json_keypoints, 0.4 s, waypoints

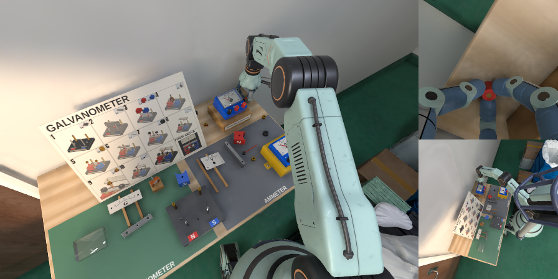R 662 -5 20, 0 0 -100, -51 86 0, 11, tips 0 -12 146, 12 7 147, -12 7 146. Base. Camera 40 205 677, 53 -3 -85, -7 -100 0
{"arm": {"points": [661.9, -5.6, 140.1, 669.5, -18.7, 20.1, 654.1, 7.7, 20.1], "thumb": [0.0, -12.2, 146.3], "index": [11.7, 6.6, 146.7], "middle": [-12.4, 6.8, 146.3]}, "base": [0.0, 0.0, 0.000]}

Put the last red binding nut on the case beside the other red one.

{"arm": {"points": [661.9, -5.6, 155.5, 666.9, -14.1, 35.5, 656.8, 3.1, 35.5], "thumb": [0.0, -3.7, 142.0], "index": [0.6, 0.4, 140.2], "middle": [-1.1, 0.7, 139.9]}, "base": [-0.3, 0.0, 0.000]}
